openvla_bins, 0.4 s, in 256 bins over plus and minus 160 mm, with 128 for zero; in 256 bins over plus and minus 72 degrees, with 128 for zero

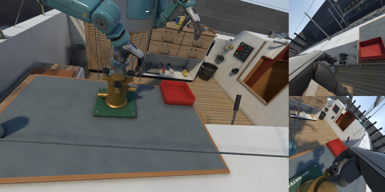R -58 -101 566, -20 76 62, 91 -8 40, 31, tips 16 23 124, 24 70 125, 6 70 124. L 258 -369 804, -19 75 63, -73 -54 43, 96, tips 15 12 123, 21 -106 124, 4 -106 125. Base. Camera 464, 19 -75 -63

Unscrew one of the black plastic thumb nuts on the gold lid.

129 127 128 114 187 177 89 128 128 128 128 128 129 128 128 129 128 128 128 128 128 128 255 128 128 128 128 128 128 128 128 128 128 128 128
